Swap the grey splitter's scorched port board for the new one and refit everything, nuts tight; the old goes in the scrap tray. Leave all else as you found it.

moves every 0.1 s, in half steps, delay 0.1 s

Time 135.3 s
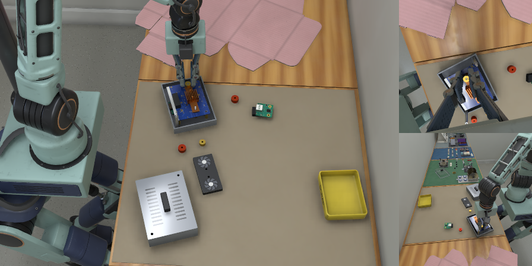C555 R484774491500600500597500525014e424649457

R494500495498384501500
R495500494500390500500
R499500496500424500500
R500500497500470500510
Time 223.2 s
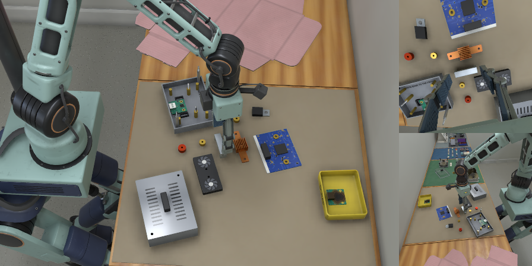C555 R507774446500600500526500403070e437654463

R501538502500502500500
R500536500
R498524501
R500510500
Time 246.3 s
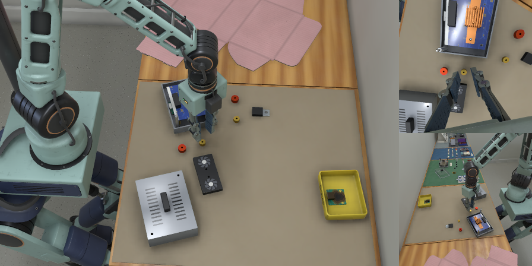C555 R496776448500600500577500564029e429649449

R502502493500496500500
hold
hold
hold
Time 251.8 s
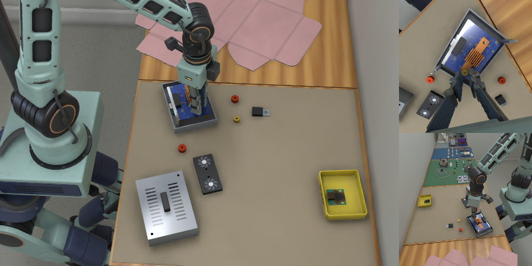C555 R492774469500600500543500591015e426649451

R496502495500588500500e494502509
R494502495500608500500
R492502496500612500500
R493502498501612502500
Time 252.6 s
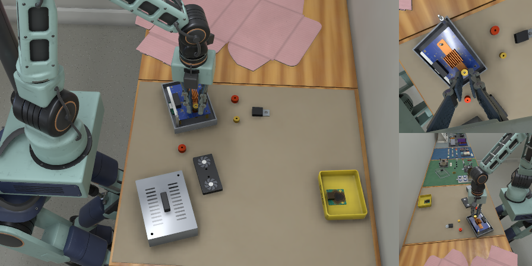C555 R490774468500600500590500457015e423648452

R498502501501536502500
R500502500501514502500
hold
R500502500
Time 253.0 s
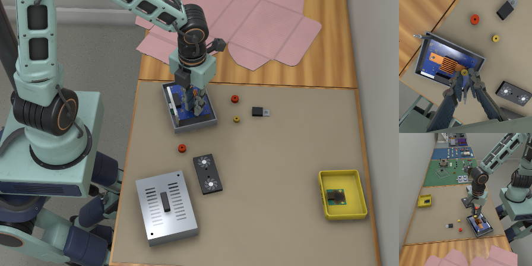C555 R489774468500600500582500443015e423649453

hold
R500502500500492500510
R503502498500452500506
R506502498500410500500
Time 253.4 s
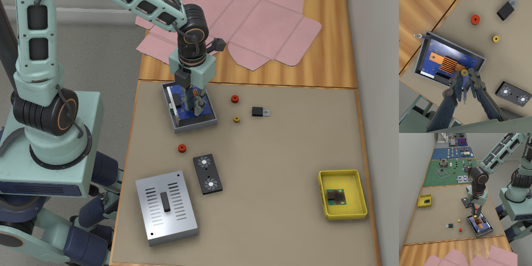C555 R490774468500600500589500455024e423649453

R507500500500392500500
R507498500500388500500
R507498500499388498500
R507498502499388498500
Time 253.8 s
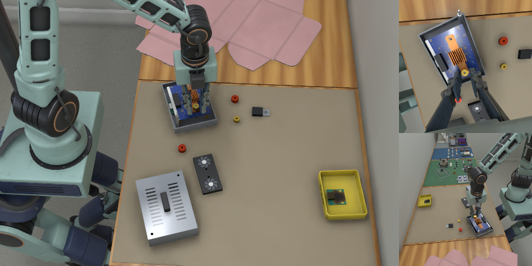C555 R491774468500600500594500535021e425649451

R506498505500386500500
R506500505500396500479
R502500503500428500500
hold
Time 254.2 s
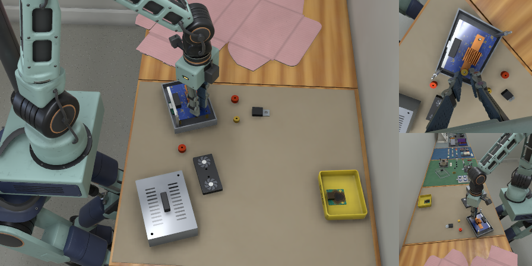C555 R492774469500600500545500589016e426649451

R499498498500532500500e495500506
R496500495500584500500
R494500495500608500500
R492500496500614500500
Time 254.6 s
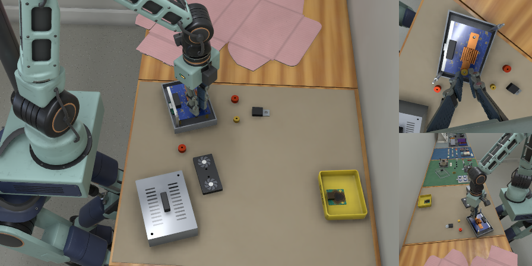C555 R492774468500600500583500556015e425649452

R493500498500612500500
R492500499500612500500
R493500500500610500500e493500508
R494500502501606502500
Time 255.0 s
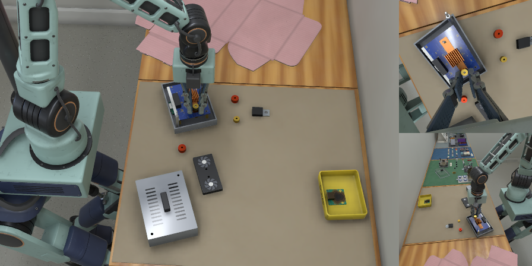C555 R490774468500600500597500475015e424649452

R497500502500572500500
R498500501500528500510
R502498499500468500506
R506498498500416500500
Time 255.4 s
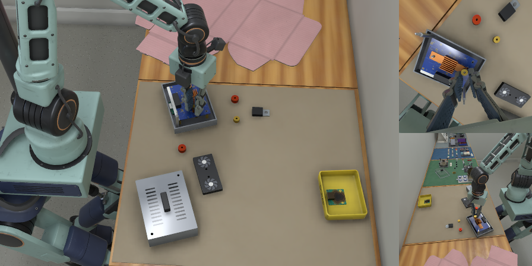C555 R490774468500600500593500463021e423649452

R509500498500392500500
R507502500500388500500
R507500502500388500500
R507500502500388500500
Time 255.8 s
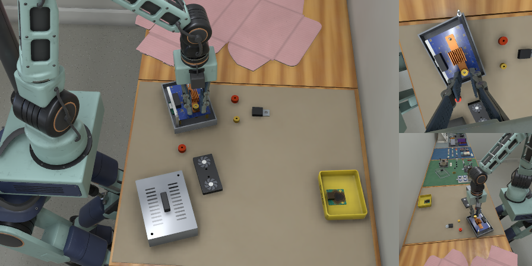C555 R491774468500600500594500535021e425649451

R505500504500388500500
R505500504500394500479e502502503
R504500505500426500500
hold
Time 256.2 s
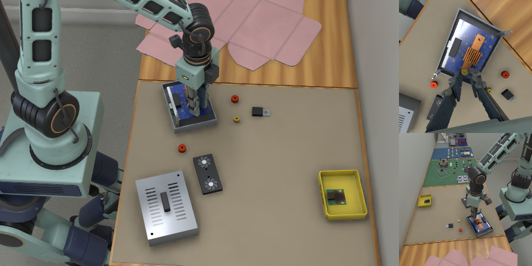C555 R492774469500600500545500589016e426649452

R499500498500532500500
R496500495502586499500
R495500496502610499500
R493500498500612500500
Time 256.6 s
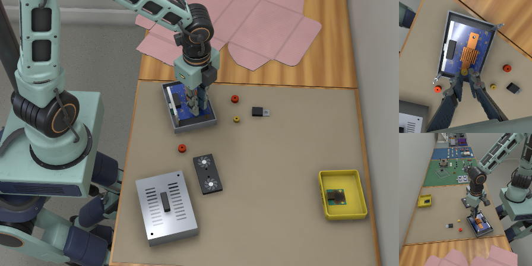C555 R492774468500600500583500556015e425649451

R493500498500612500500
R492500499500612500500e493500508
R493500500500612500500
R494500502501606502500
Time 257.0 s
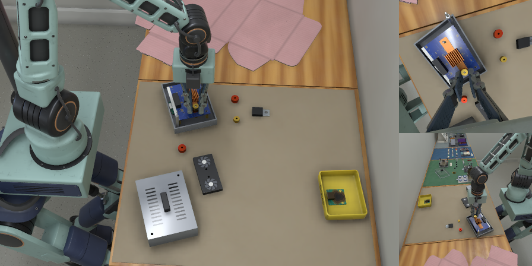C555 R490774468500600500597500476015e423649452

R496500501501572502500
R498500501500528500510
R502500499500468500506
R506500498500416500500
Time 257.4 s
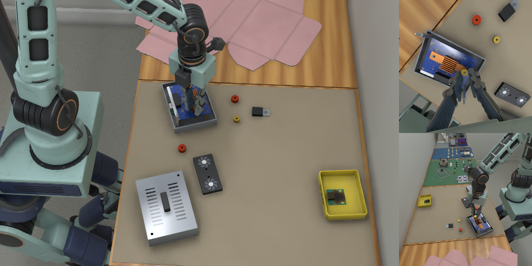C555 R490774468500600500593500464021e423649452

R508500497500392500500
R507500500500388500500
R507500502500388500500
R508500504500388500500
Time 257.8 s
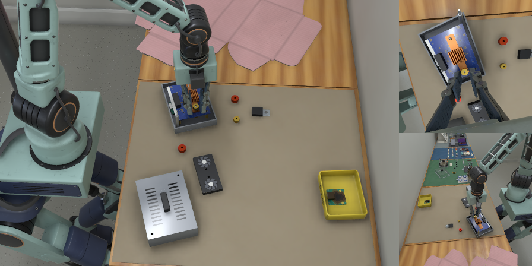C555 R491774468500600500594500535021e425649451

R506500505500388500500e505502506
R505500504499394498479
R502500503499428498500
hold
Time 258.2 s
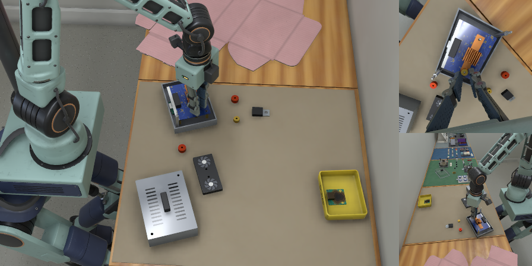C555 R492774469500600500547500588016e426649451

R499500498500532500500
R496500495500584500500
R494500495501608502500
R492500496501612502500
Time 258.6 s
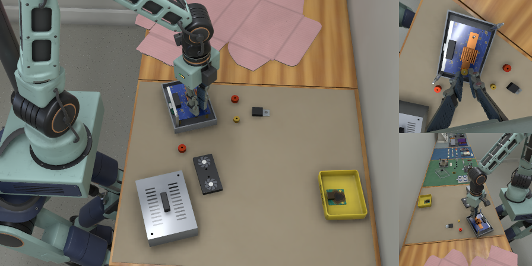C555 R492774468500600500583500556015e425649451

R493500498500612500500
R493500500500612500500e492500509
R493500500500612500500
R494500502500604500500
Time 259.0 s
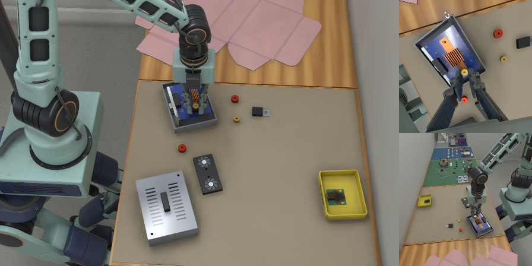C555 R490774468500600500597500476015e423649452

R497500502501572502500
R498500501501532502510
R502500499500468500507
R506500498500416500500
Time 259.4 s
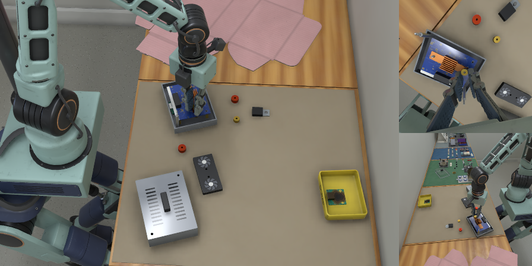C555 R490774468500600500593500464025e423649452

R509500498500392500500
R507500500500388500500
R506500501500388500500
R507500502500388500500
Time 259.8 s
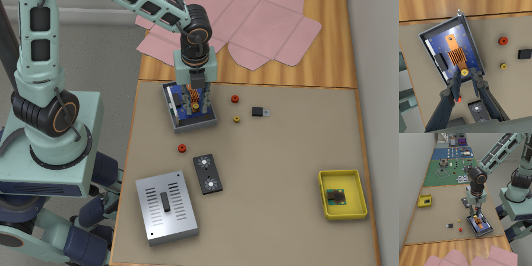C555 R491774468500600500594500535024e425649451

R506500505500388500500e502500503
R506500505500394500478e501500504
R504500505500426500500
hold
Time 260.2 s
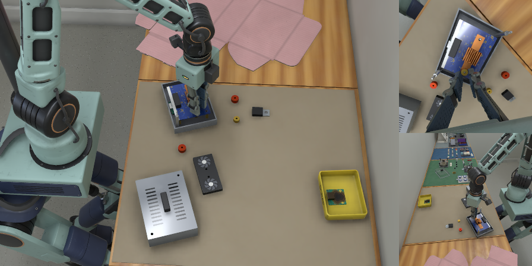C555 R492774469499600500547501588015e426649452

R499500498502534499500
R496500495502586499500
R494500495500608500500
R494500495500612500500
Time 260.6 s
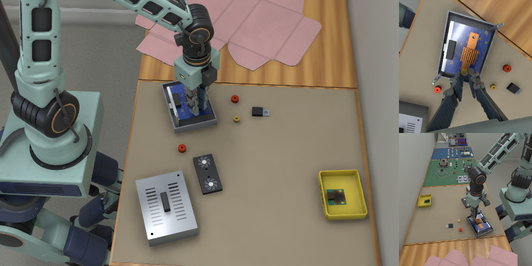C555 R491774468500600500589500546014e425649451

R493500498500610500500
R493500500500610500500e492500509
R493500500500612500500
R494500502500606500500
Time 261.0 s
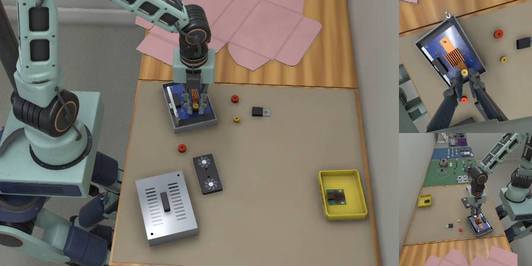C555 R490774468500600500597500476014e424649452

R496500501500574500500
R498500501500538500500
hold
R500498500500504500500
